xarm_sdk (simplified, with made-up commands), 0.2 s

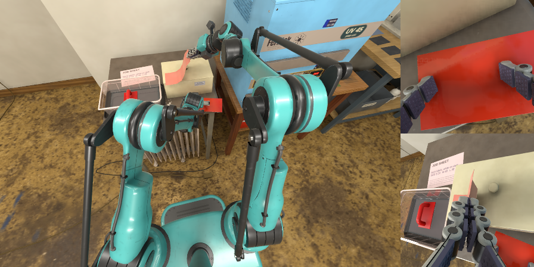R 753 -132 257, 60 47 -65, -6 -78 -62, 0. L 675 -140 9, 61 -17 -77, -28 -96 0, 104. Camera 40 -17 765, 49 -11 -86, -22 -97 0
right.set_servo_cartesian([752.8, -132.3, 257.0, -136.3, -26.5, -27.3])
right.set_gripper_position(0)
left.set_servo_cartesian([674.9, -139.8, 8.7, -179.7, -39.5, -16.3])
left.set_gripper_position(762)

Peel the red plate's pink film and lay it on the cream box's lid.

right.set_servo_cartesian([753.7, -168.2, 212.5, -136.7, -26.3, -27.2])
left.set_servo_cartesian([682.6, -124.6, 5.9, -179.6, -39.4, -8.3])
left.set_gripper_position(753)
